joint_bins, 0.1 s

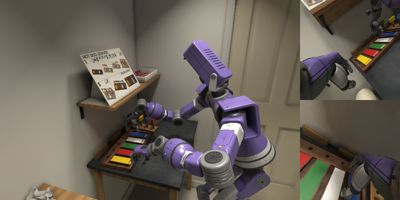R joints 63 20 -12 87 10 -95 31, 602 -273 99, -13 6 -99, 90 -42 -14, 73, tips 15 3 124, 21 90 125, 4 90 125, -13 91 122. L joints 102 66 -95 124 36 -38 53, 505 147 143, 22 -13 -97, -84 48 -26, 25, tips 15 -27 124, 21 -67 125, 4 -67 126, -13 -67 122. Torso joints 425. Base. Camera 402 980 792, 5 -94 -34, -100 -4 -2

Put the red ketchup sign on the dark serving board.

130 128 128 122 130 130 125 194 128 128 128 128 128 128 128 128 128 128 128 128 128 128 128 128 128 128 128 67 128 128 128 128 128 128 128 128 128 128 128 128 128 128 128 128
